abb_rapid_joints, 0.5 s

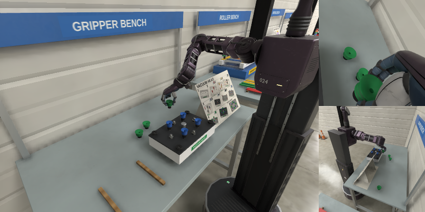R joints 39 94 -68 130 -149 60 -89, 366 -385 192, 0 -1 -100, 85 -52 0, 26, tips 13 18 104, 20 57 105, 5 56 105, -9 35 47, -18 35 43. Torso joints 791. Base. Camera 847 323 635, -45 -76 -47, -85 52 -3
MoveAbsJ [39.0,94.1,-68.4,129.8,-148.8,60.3,-89.2], vmax, fine, tool0;
g_MoveTo 26.3;
Set_thumb [13.0,17.6,104.4];
Set_index [20.0,56.6,105.0];
Set_middle [4.6,56.5,104.6];
Set_ring [-8.5,35.3,46.9];
Set_little [-18.1,35.0,42.9];
Set_torso [791.0];
Set_base [0.0,0.0,0.0];

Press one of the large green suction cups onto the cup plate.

MoveAbsJ [43.2,82.4,-62.9,128.9,-141.7,60.9,-111.7], vmax, fine, tool0;
g_MoveTo 11.3;
Set_thumb [13.6,31.9,100.7];
Set_index [19.2,50.1,103.4];
Set_middle [4.5,49.4,102.0];
Set_ring [-8.8,34.7,47.4];
Set_little [-17.8,35.0,42.9];
Set_base [0.0,0.1,0.0];
